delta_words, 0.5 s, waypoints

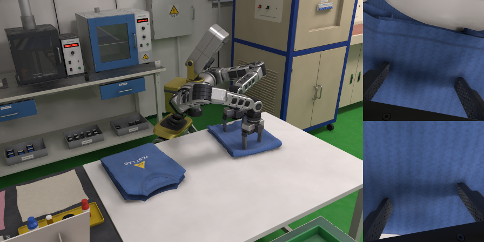R 322 834 1460, 0 100 0, 79 0 61, 100. L 258 834 1634, 0 100 -1, 94 0 35, 100. Base. Camera 854, -1 43 90, 100 3 0

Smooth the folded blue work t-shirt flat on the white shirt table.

R left 5 down 5 away 29 ccw 8 L left 28 down 4 away 21 tipaway 1 ccw 7 tipleft 1 B500500500
